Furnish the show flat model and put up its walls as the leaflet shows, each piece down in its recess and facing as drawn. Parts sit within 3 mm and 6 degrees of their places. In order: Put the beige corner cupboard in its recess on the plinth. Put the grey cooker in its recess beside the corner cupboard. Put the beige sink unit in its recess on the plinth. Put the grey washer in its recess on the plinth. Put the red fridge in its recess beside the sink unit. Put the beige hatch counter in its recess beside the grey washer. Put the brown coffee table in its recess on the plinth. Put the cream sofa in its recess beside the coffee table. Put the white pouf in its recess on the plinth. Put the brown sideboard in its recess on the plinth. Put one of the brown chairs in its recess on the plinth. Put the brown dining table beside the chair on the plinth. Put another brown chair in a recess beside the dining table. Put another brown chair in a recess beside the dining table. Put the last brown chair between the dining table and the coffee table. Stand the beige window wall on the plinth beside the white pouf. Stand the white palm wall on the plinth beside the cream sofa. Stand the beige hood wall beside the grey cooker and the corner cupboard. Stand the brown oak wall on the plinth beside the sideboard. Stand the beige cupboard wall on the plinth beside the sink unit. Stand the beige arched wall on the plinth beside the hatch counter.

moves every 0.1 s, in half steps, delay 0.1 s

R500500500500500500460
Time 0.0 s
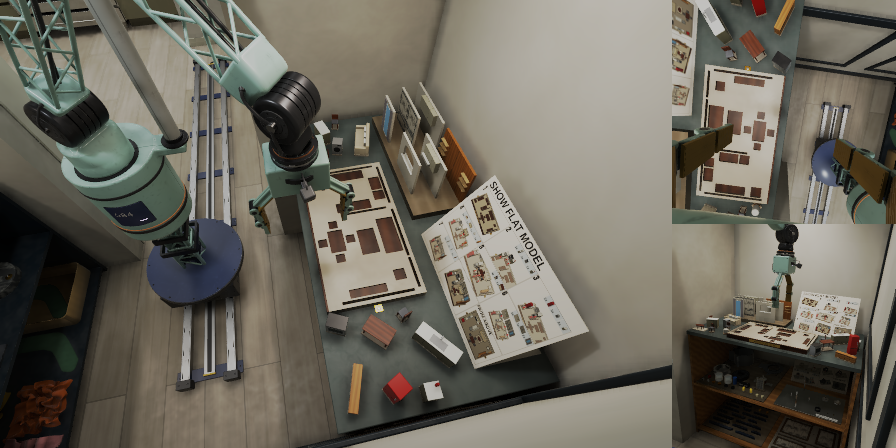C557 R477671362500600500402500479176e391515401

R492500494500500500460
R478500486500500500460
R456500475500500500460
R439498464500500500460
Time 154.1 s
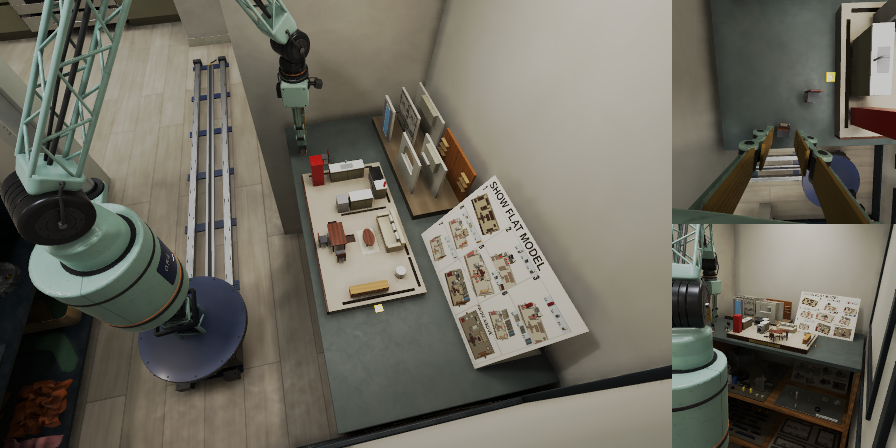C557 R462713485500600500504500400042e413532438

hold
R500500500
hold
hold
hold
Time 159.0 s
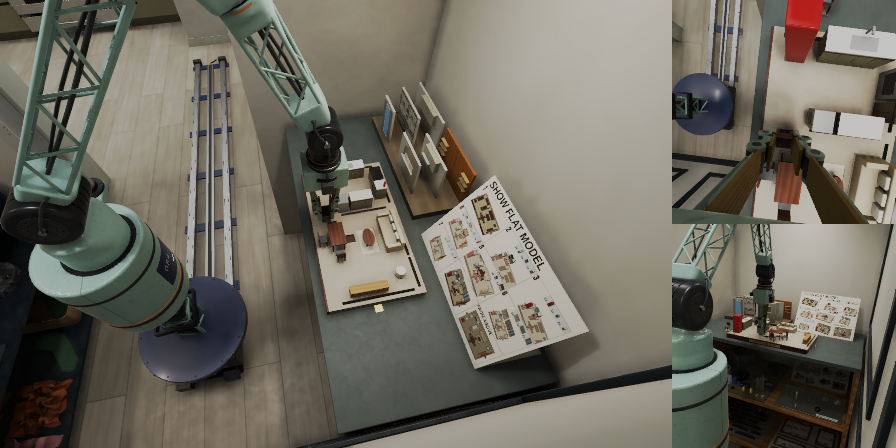C557 R489717399498600501598501520025e437528385

R518510488
R510510496
R504508500
hold
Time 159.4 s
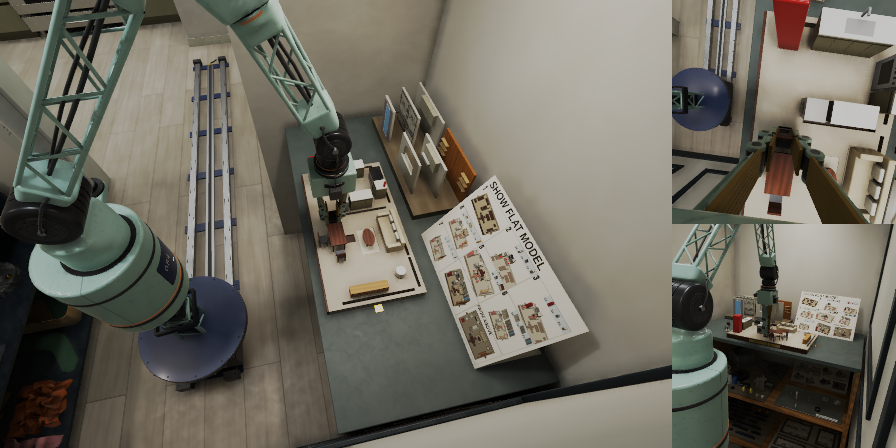C557 R492719397499600500598501521025e439530385

hold
hold
hold
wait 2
R499502502
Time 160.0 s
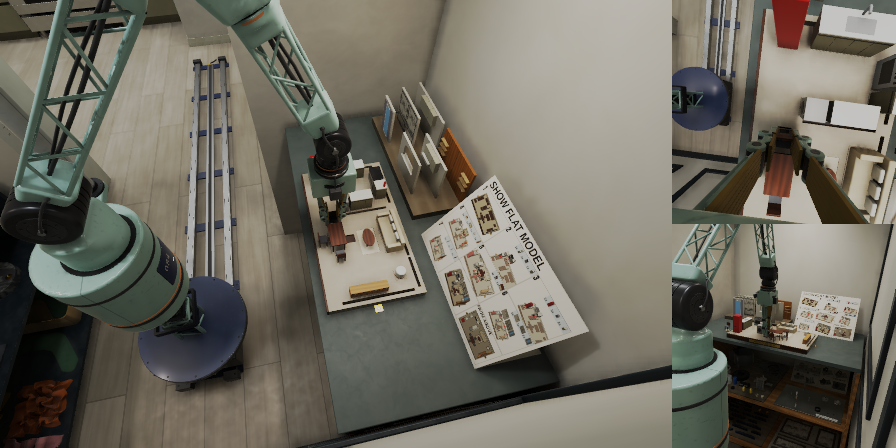C557 R492719397499600500598501521025e439530385

R499504502
R501506503
R502508501
R500508500
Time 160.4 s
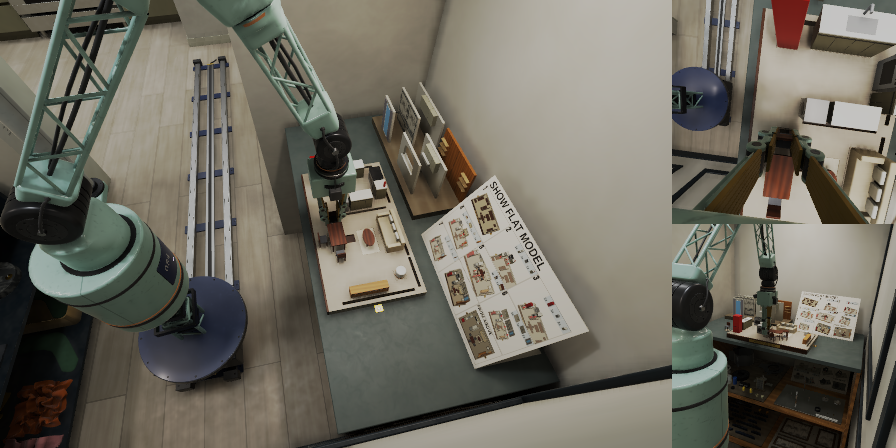C557 R492720398499600500598501521025e439530385

R500510500501500498500
R500510500
R500508500
hold
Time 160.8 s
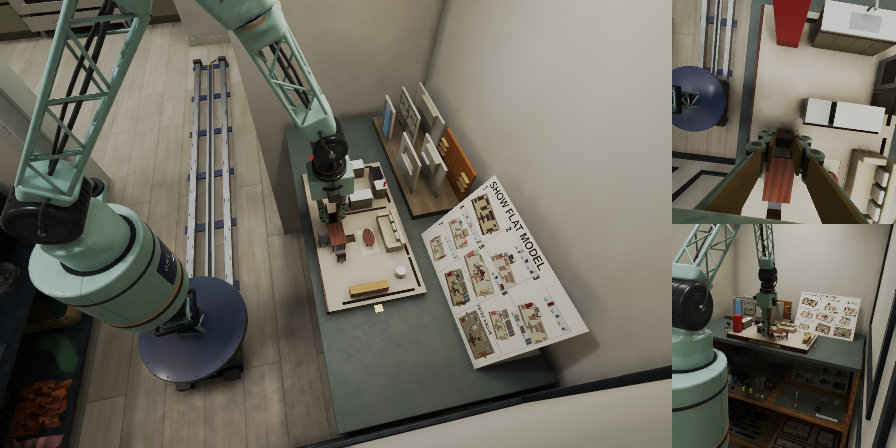C557 R492722398501600500598499521025e440531385

hold
hold
hold
R500500500500500500510
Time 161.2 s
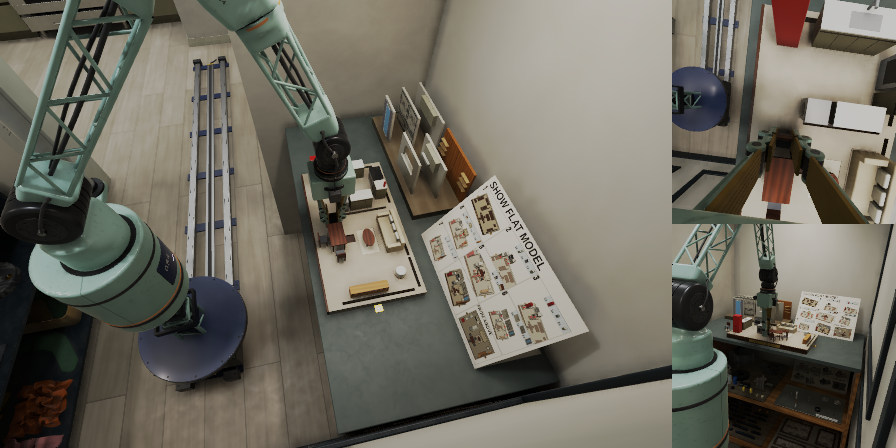C557 R492722398500600500598500521025e441531386

R500500500499500502509
hold
R500500500500500500500
hold
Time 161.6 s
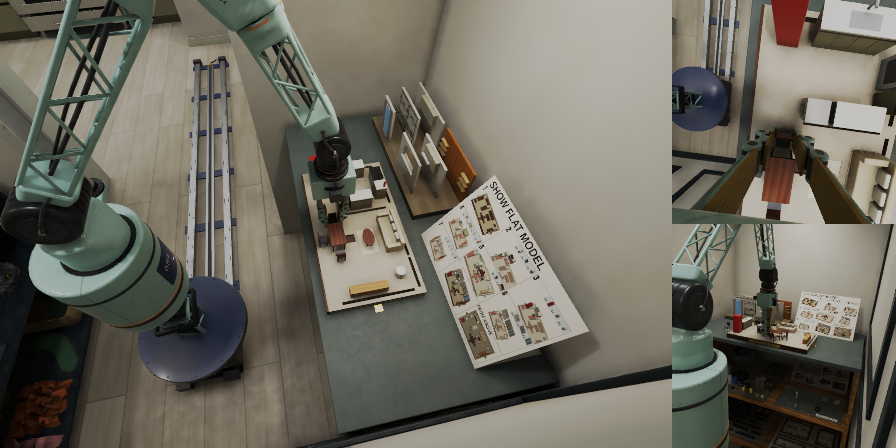C557 R492722398500600500598500521034e441531386

hold
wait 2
R500484500
R500464500
R498438504
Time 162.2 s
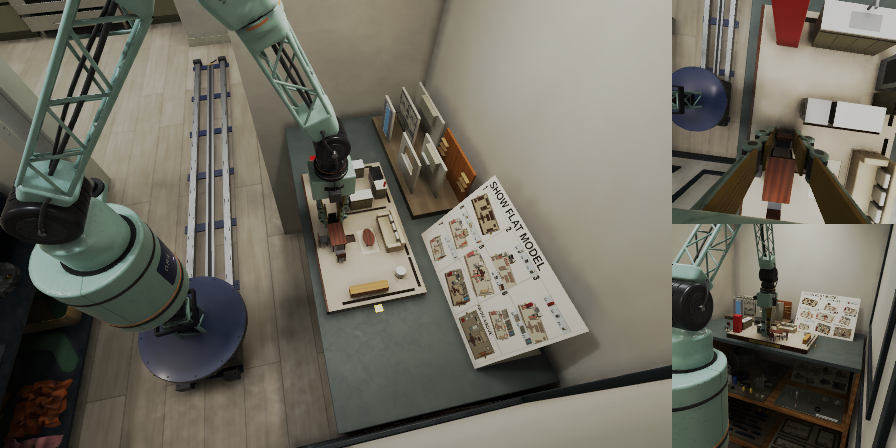C557 R492721398500600500598500521034e440531385

R499422508500502500507
R499406519500506500500
R497402533499516502500
R495420554499532502500
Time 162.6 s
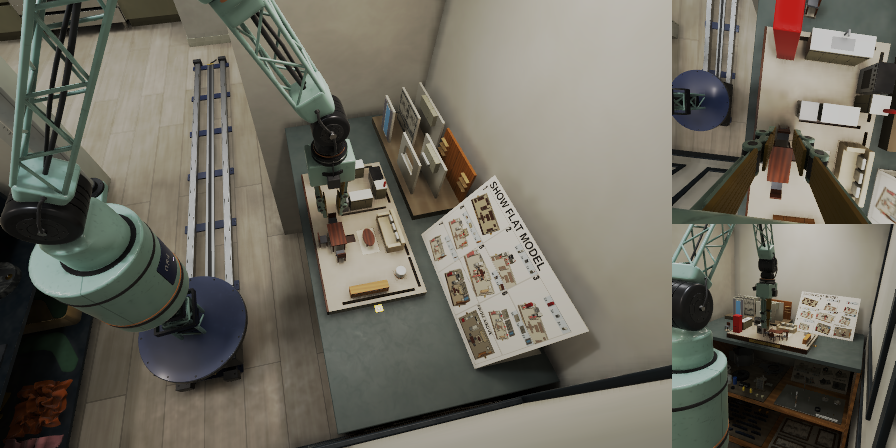C557 R492703400501600500598499518041e425519384

R493448573501548503500
R494474582501556503500
R492486586501558503500
R492492588502558501500
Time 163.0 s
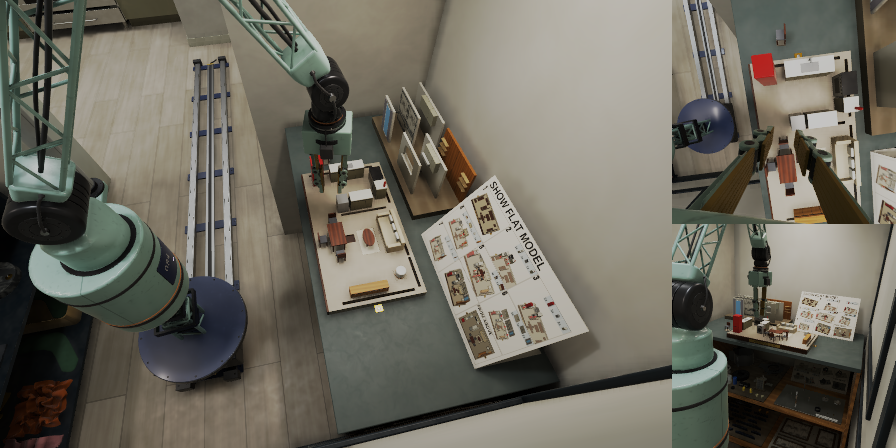C557 R491693412501600500599499489041e420516389

R490492587502558501500
R491492585502558501500
R492492586502558501500
R491494585502558501500
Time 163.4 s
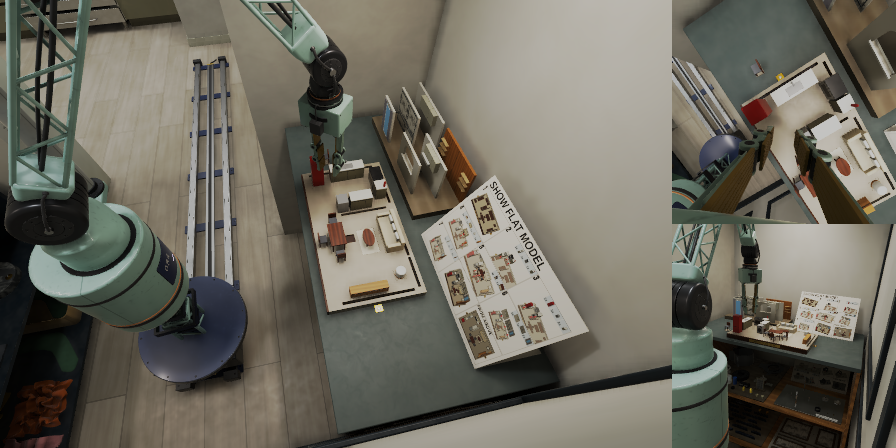C557 R489691430500600499586499449041e418517399

R492492586504558500500
R492492586504558500500
R492492586502558501500
R490494587502558501500
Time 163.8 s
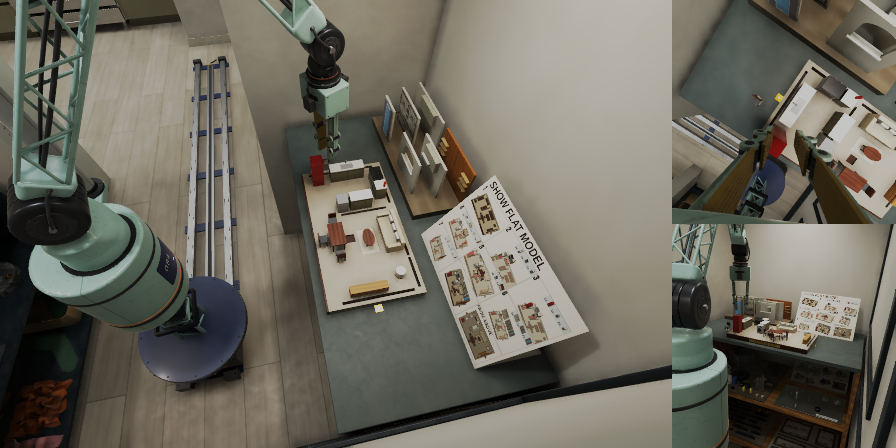C557 R487689448500600499558499419041e416519408

R491500585503556499500
R493530579504546500500
R494564571504536500500
R497586549504520502500
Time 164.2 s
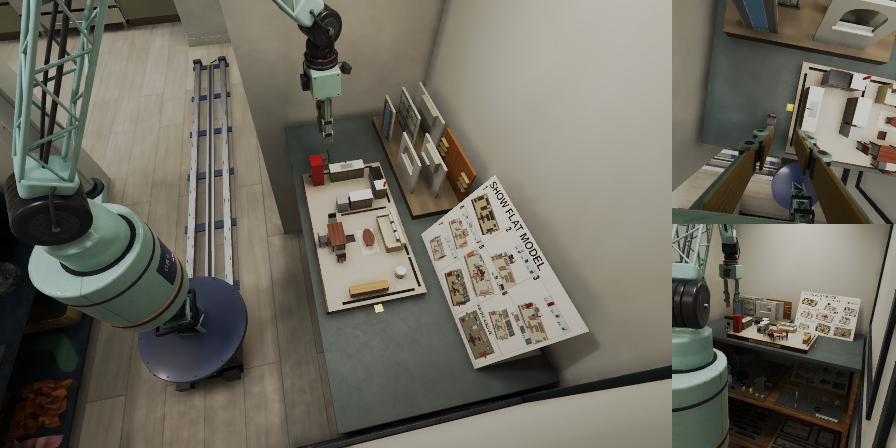C557 R485692467500600499519499402041e418526421

R496584524
R499572508
R499556502
R500536500
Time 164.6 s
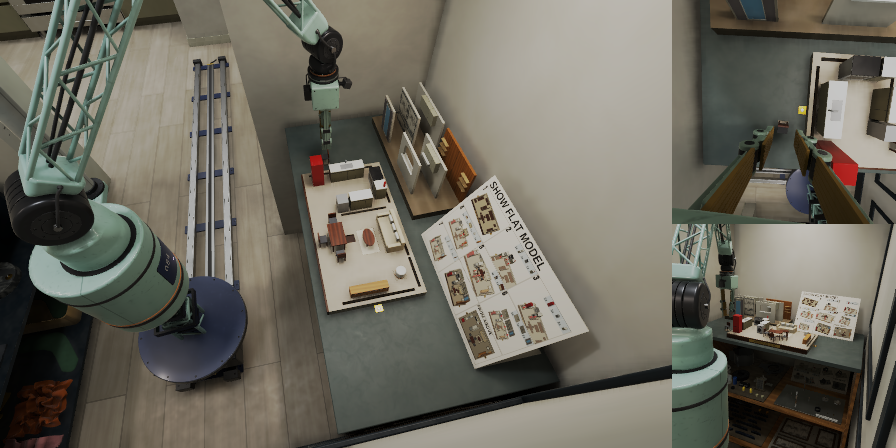C557 R485708472499600499513499401041e424534428

R500524500
R500516500501500498500
R498510499
R500504500
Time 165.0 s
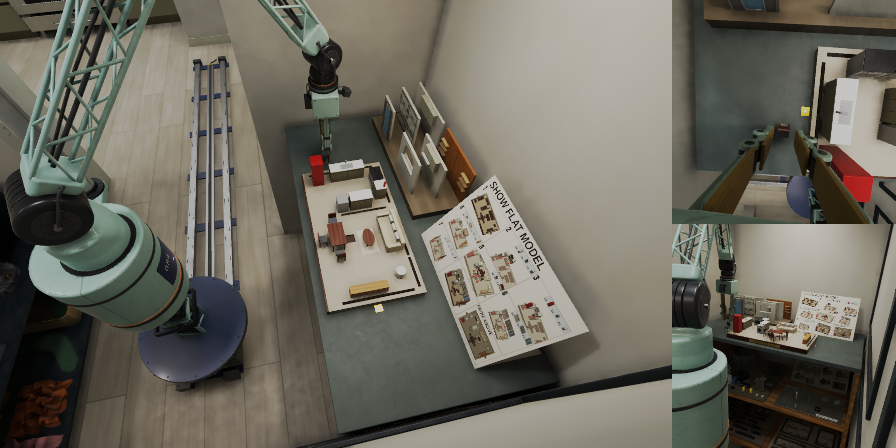C557 R485713472500600500514500401041e426536429

hold
hold
hold
hold
R500518500
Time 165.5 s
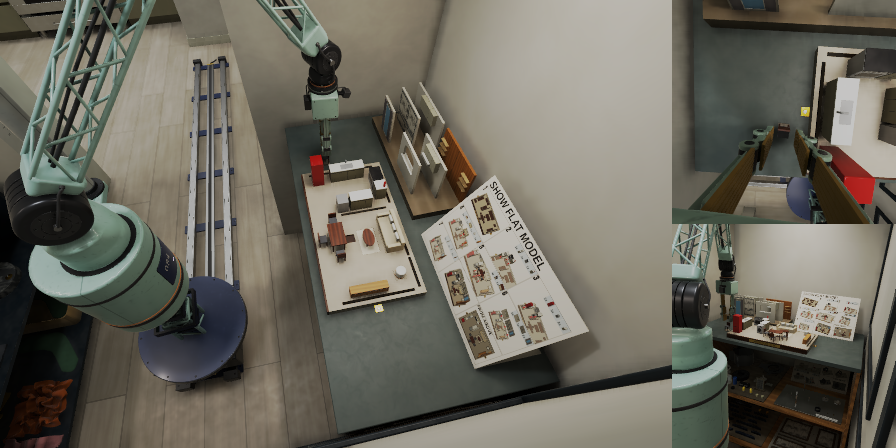C557 R485713472500600500514500401041e426536429

R500534500
R500550500
R497550501
R499542502
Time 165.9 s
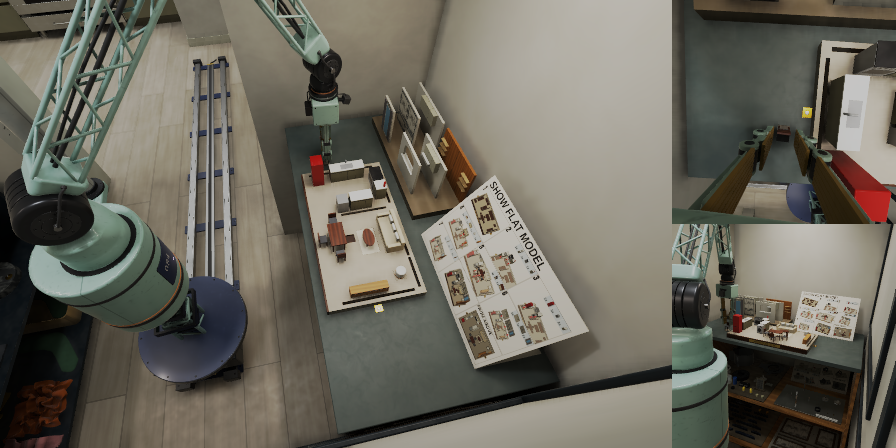C557 R485722472500600500514500401041e430541432

R500532500
R500518500
R500512500
hold
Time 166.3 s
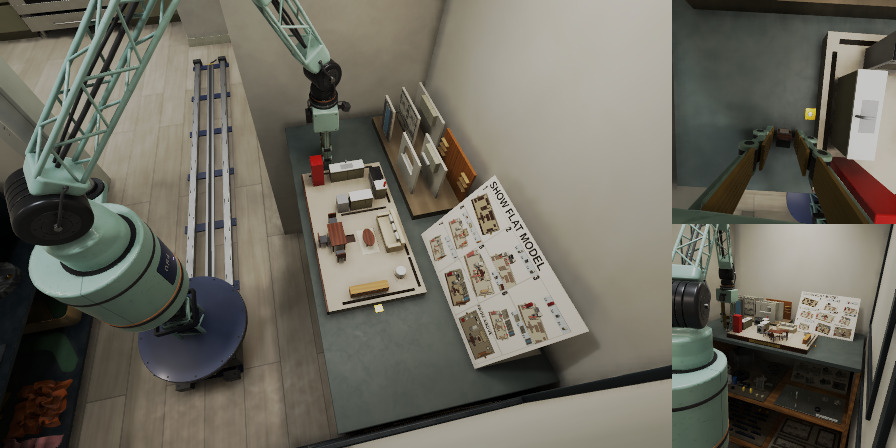C557 R485727472500600500514500401041e432544433

hold
hold
R500500500500500500474
hold
hold
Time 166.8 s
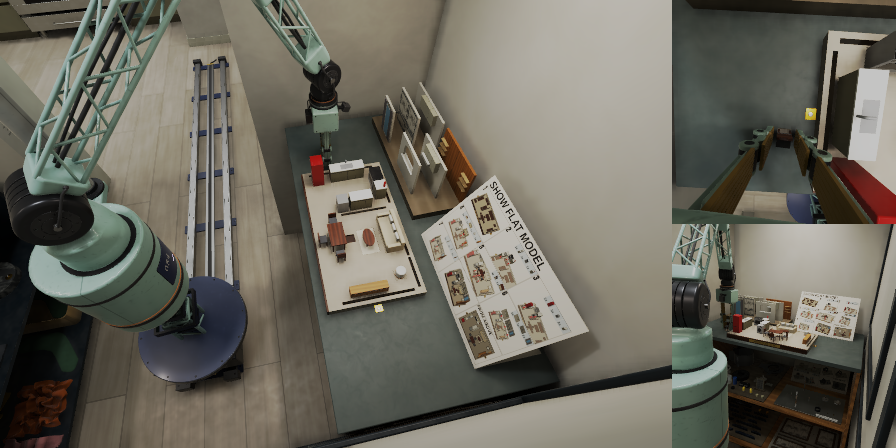C557 R485727472500600500514500401037e432544433

hold
hold
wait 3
R500484494
R501468487
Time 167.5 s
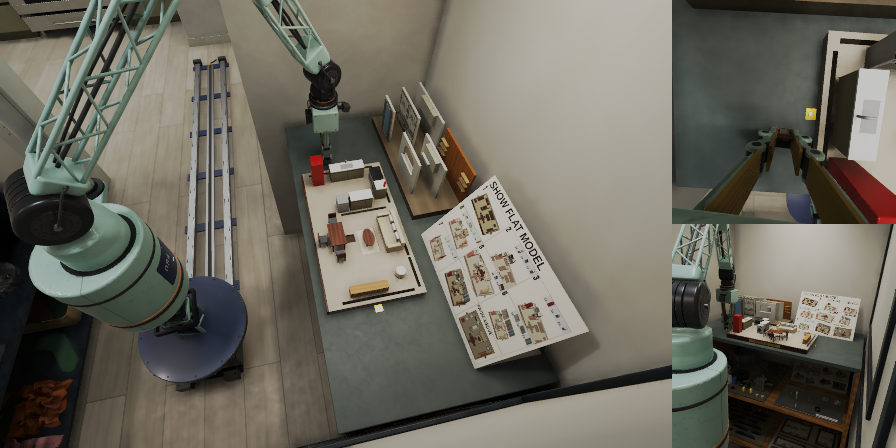C557 R485727472500600500514500401025e432543433

R506444476
R509430469
R511414459
R511406448
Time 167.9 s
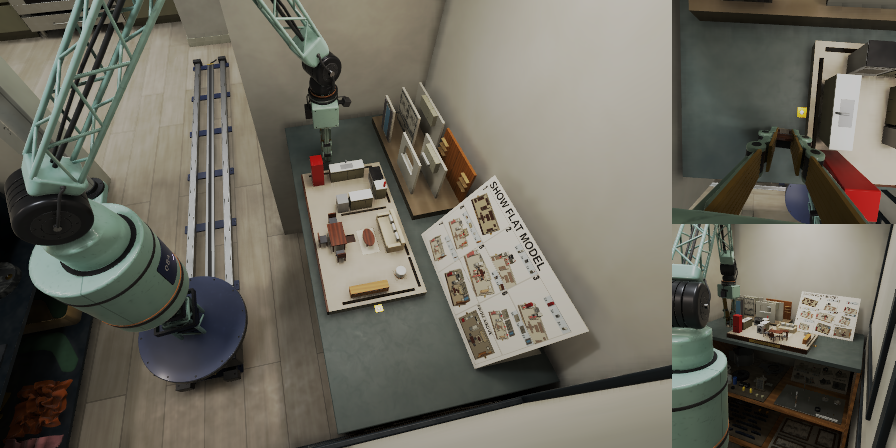C557 R486715467500600501514500401025e426534425

R515408439499498502500
R517418427
R522446412497498501500
R527474399497498501500
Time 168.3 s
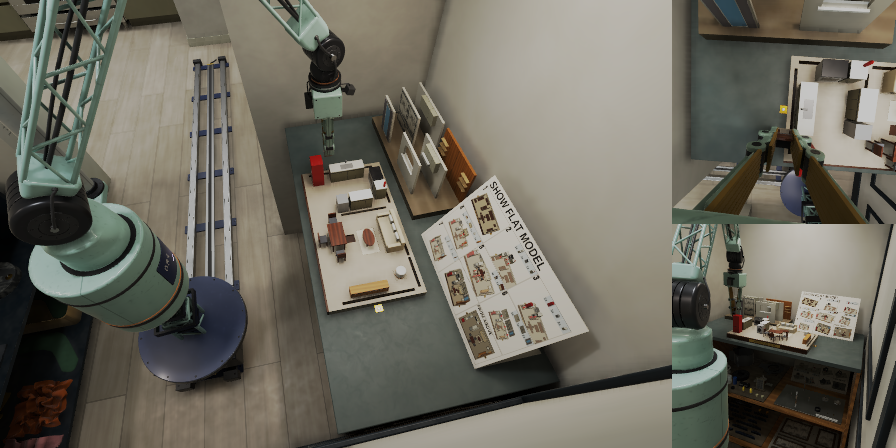C557 R488698456501600501515501401025e421525414

R530498391
R529506389495498502500
R527510388496496500500
R529512389
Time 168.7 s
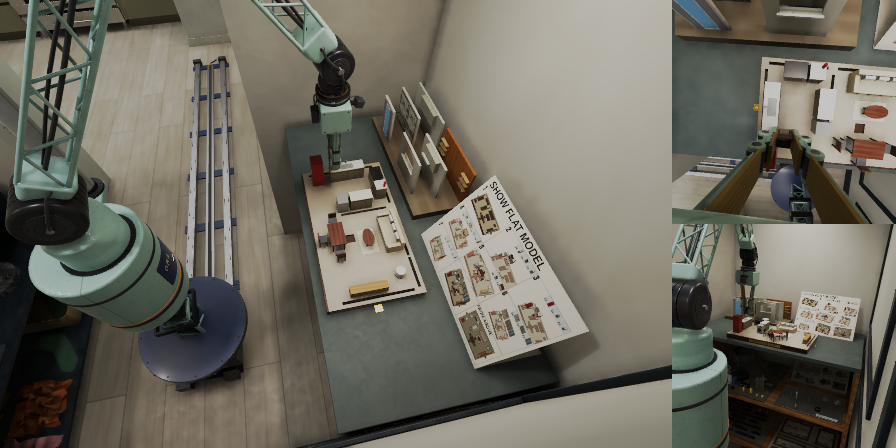C557 R494696432499600501516501401025e425522398

R530510387496498498500
R530512387496498498500
R527510388496496500500
R528512390
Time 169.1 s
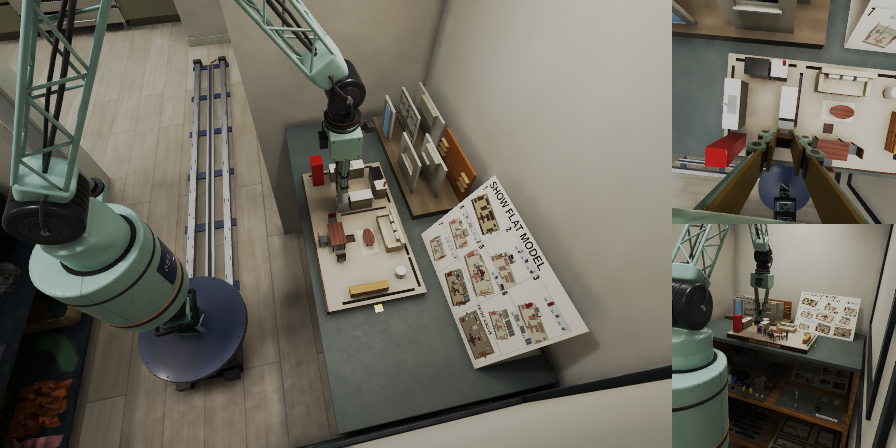C557 R500698409500600502519502402025e429522386

R529524393
R526538400496498498500
R519558428
R510572454
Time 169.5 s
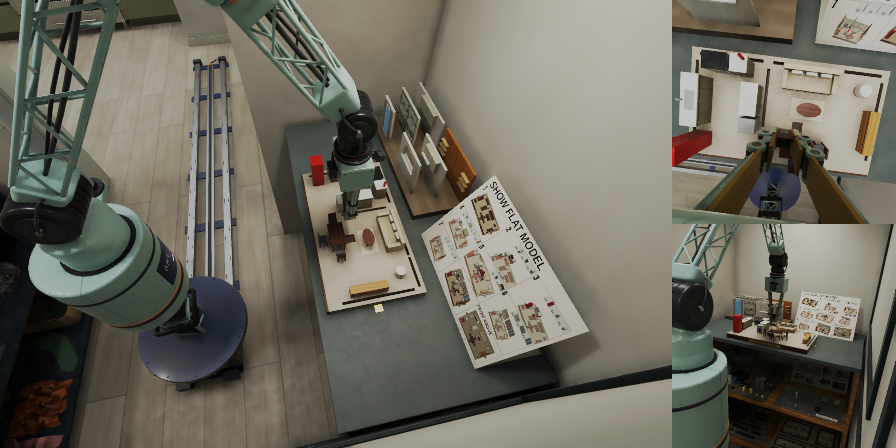C557 R506703388499600501521502402025e437526375

R507568479
R501554492
R501534498
R500526500
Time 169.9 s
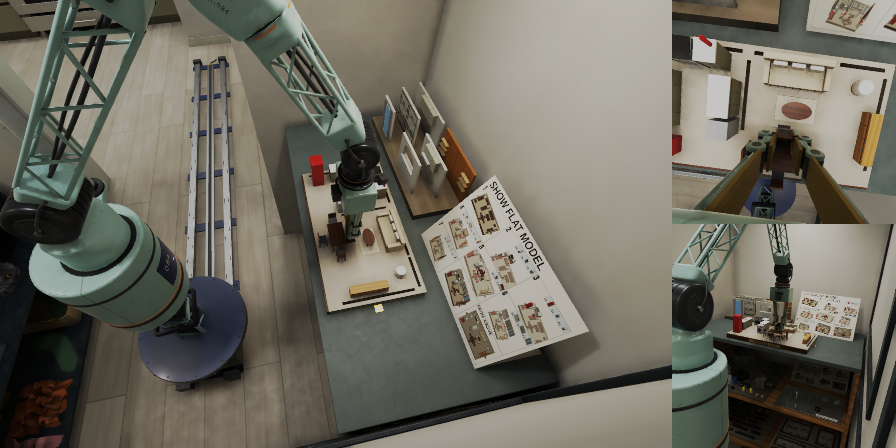C557 R507715384499600500521500402025e444532375

R500516500
R500510500
hold
hold
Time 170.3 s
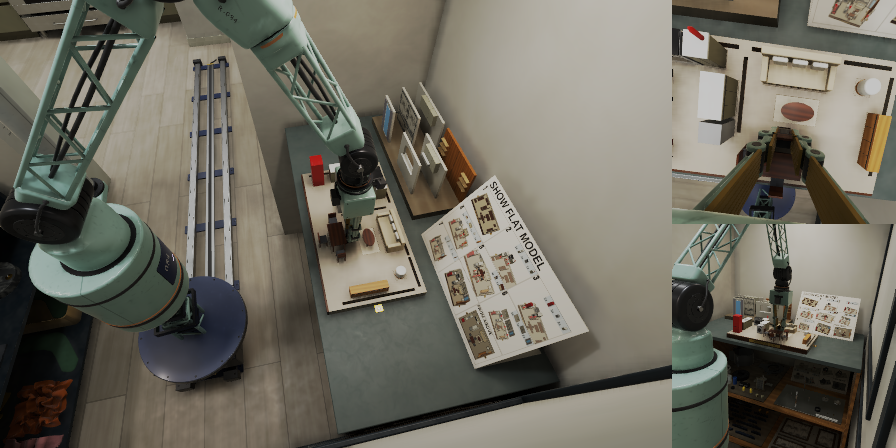C557 R507718384500600500521500402025e445534376

hold
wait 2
R499502502
R498504504
R498506504
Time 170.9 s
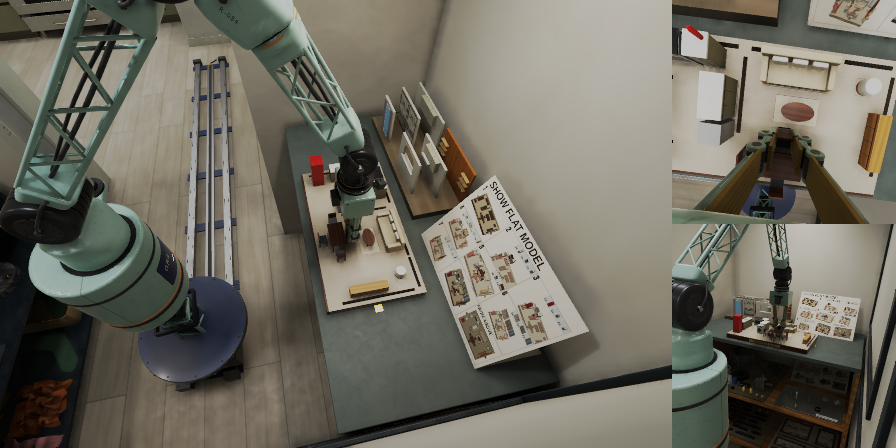C557 R507719384500600500520500402025e445534376

R499506502
R500508500
R501508498
R501508498
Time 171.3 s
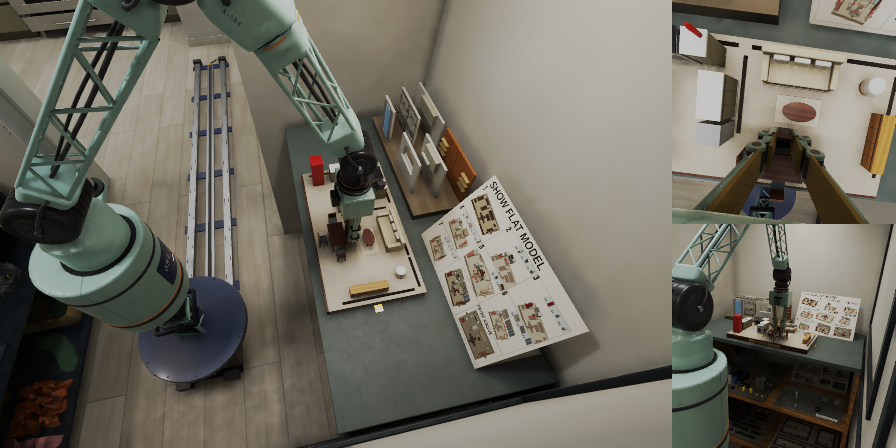C557 R507720384500600500521500402025e446535376

R500510500
R500508500
hold
R500500500
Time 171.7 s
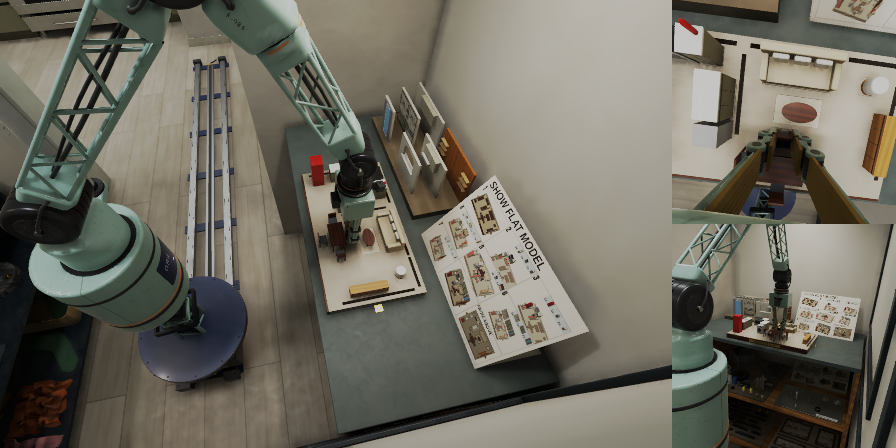C557 R507722384500600500521500402025e447536376

hold
hold
R500500500500500500510
R500500500500500500509
hold
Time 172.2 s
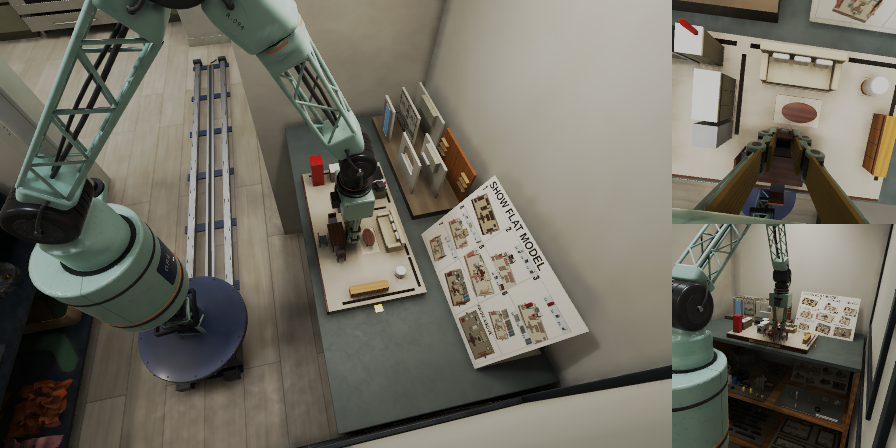C557 R507722384500600500520500402029e447536376

hold
hold
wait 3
R500484500
R500464500
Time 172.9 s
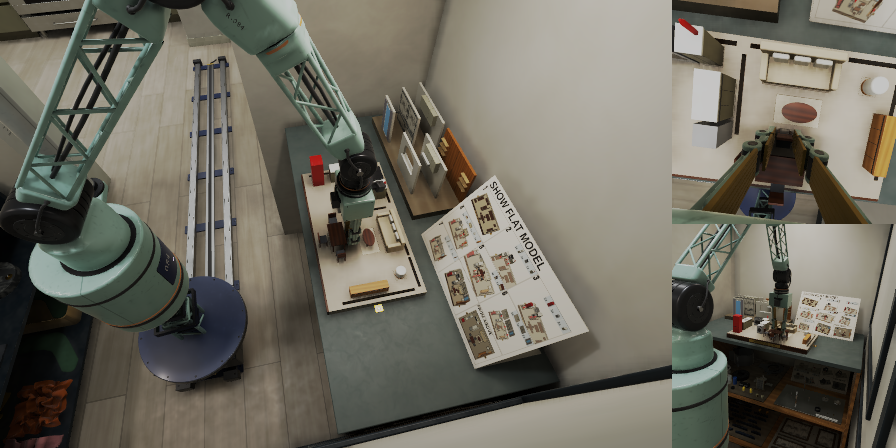C557 R507721384500600500520500402034e446535376

R501438503
R503424508500500500489
R507408520500502500500
R510400534499506502500
